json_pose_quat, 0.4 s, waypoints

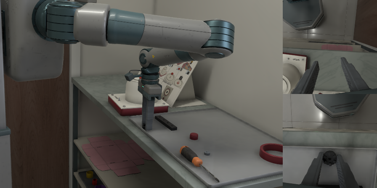R 439 -172 19, 0 0 -100, 31 95 0, 32. L 439 324 297, 1 -1 -100, -1 100 -1, 56. Base. Camera -430 -1273 554, 58 76 -28, 81 -59 5
{"right": {"position": [0.439, -0.172, 0.019], "rotation": [0.000, -0.158, -0.987, 0.002], "gripper": 0.032}, "left": {"position": [0.439, 0.324, 0.297], "rotation": [0.004, -0.004, 1.000, -0.004], "gripper": 0.056}, "base": [0.000, 0.000, 0.000]}

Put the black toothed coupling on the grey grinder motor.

{"right": {"position": [0.462, -0.136, 0.098], "rotation": [0.001, -0.051, -0.999, 0.003], "gripper": 0.028}}
